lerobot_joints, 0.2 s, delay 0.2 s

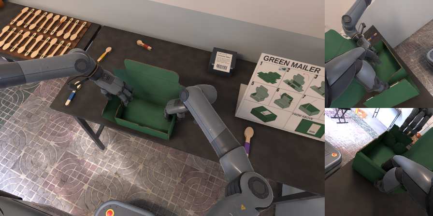R joints 57 46 -59 82 101 -67 -58, 601 -109 812, -5 -7 -100, -9 99 -6, 3, tips 16 37 122, 24 57 123, 6 57 124, -13 55 120. L joints 72 69 -76 102 124 -50 -57, 571 126 904, 1 -8 -100, -2 100 -8, 61, tips 17 -8 123, 27 -85 125, 6 -85 124, -16 -85 121. Torso joints 629. Base. Camera 209 -184 1659, 45 15 -88, 32 -95 0
{"right_j1.pos": 56.5, "right_j2.pos": 45.8, "right_j3.pos": -59.5, "right_j4.pos": 81.8, "right_j5.pos": 100.7, "right_j6.pos": -67.2, "right_j7.pos": -57.6, "right_grip.pos": 3, "right_thumb_x.pos": 16.4, "right_thumb_y.pos": 37.4, "right_thumb_z.pos": 122.1, "right_index_x.pos": 24.5, "right_index_y.pos": 57.2, "right_index_z.pos": 122.8, "right_middle_x.pos": 5.6, "right_middle_y.pos": 56.7, "right_middle_z.pos": 123.9, "right_ring_x.pos": -13.3, "right_ring_y.pos": 55.1, "right_ring_z.pos": 120.3, "left_j1.pos": 71.8, "left_j2.pos": 69.1, "left_j3.pos": -75.8, "left_j4.pos": 102.3, "left_j5.pos": 123.9, "left_j6.pos": -49.6, "left_j7.pos": -57.0, "left_grip.pos": 63, "left_thumb_x.pos": 17.2, "left_thumb_y.pos": -7.9, "left_thumb_z.pos": 123.3, "left_index_x.pos": 27.0, "left_index_y.pos": -84.8, "left_index_z.pos": 124.6, "left_middle_x.pos": 5.6, "left_middle_y.pos": -84.9, "left_middle_z.pos": 124.3, "left_ring_x.pos": -16.0, "left_ring_y.pos": -84.9, "left_ring_z.pos": 120.9, "t1.pos": 628.6, "forward.pos": 0.0, "left.pos": 0.0, "turn_left.pos": 0.0}

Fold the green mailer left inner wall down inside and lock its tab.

{"right_j1.pos": 56.3, "right_j2.pos": 45.5, "right_j3.pos": -59.7, "right_j4.pos": 81.2, "right_j5.pos": 100.6, "right_j6.pos": -67.1, "right_j7.pos": -58.0, "right_grip.pos": 0, "right_thumb_x.pos": 21.6, "right_thumb_y.pos": 69.0, "right_thumb_z.pos": 106.6, "right_index_x.pos": 22.5, "right_index_y.pos": 38.3, "right_index_z.pos": 113.1, "right_middle_x.pos": 5.6, "right_middle_y.pos": 47.9, "right_middle_z.pos": 119.3, "right_ring_x.pos": -13.3, "right_ring_y.pos": 50.8, "right_ring_z.pos": 118.2, "left_j1.pos": 58.5, "left_j2.pos": 70.4, "left_j3.pos": -62.0, "left_j4.pos": 92.7, "left_j5.pos": 143.1, "left_j6.pos": -56.7, "left_j7.pos": -79.2, "left_grip.pos": 63, "left_thumb_x.pos": 17.1, "left_thumb_y.pos": -7.5, "left_thumb_z.pos": 123.3, "left_index_x.pos": 26.9, "left_index_y.pos": -85.5, "left_index_z.pos": 124.6, "left_middle_x.pos": 5.6, "left_middle_y.pos": -85.1, "left_middle_z.pos": 124.4, "left_ring_x.pos": -15.9, "left_ring_y.pos": -85.1, "left_ring_z.pos": 120.9, "t1.pos": 628.3, "forward.pos": 0.0, "left.pos": -0.1, "turn_left.pos": 0.0}
